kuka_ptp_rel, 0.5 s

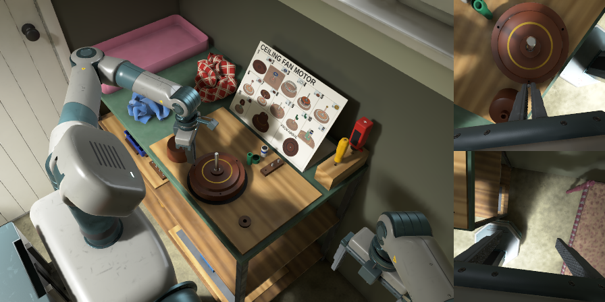R joints -30 125 36 127 -65 73 -127, 448 -336 245, 0 0 -100, 0 -100 0, 128. L joints 85 66 -89 135 -94 89 -161, 428 314 86, 0 0 -100, -77 -64 0, 8. Torso joints 660. Base. Camera 27 -390 1075, 40 51 -76, 79 -62 0

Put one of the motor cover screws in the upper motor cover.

R: PTP_REL {A1 -0.08, A2 -0.01, A3 -0.03, A4 0.02, A5 -0.09, A6 -0.08, A7 0.03}
L: PTP_REL {A1 -1.23, A2 -0.25, A3 -0.54, A4 -0.34, A5 -1.53, A6 -0.82, A7 -0.02}
L: GRIP(0.3)
